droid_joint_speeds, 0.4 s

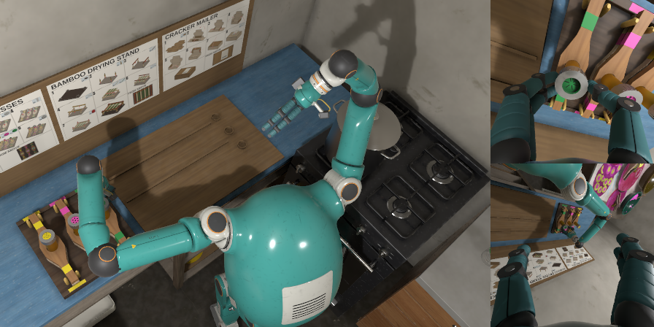R joints 168 53 -50 80 -37 92 154, 181 37 636, 0 67 -75, -64 58 51, 126, tips 0 -75 146, 12 74 147, -12 74 147. L joints 133 126 -106 109 -78 92 135, 346 525 147, -1 -2 -100, -58 82 -1, 39, tips 0 28 145, 12 -28 146, -12 -27 146. Torso joints 401. Base. Camera -459 524 1600, 46 -31 -83, -37 -92 13

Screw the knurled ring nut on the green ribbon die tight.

[0.02, -0.01, 0.00, -0.02, 0.00, 0.01, 0.00, 0.00, 0.000, 0.000, 0.000, 0.000, 0.000, 0.000, 0.000, 0.000, 0.000, 0.07, -0.01, -0.06, 0.03, -0.05, 0.03, -2.14, 0.81, 0.000, 0.000, 0.000, 0.000, 0.000, 0.000, 0.000, 0.000, 0.000, -0.004, 0.000, 0.000, 0.000]
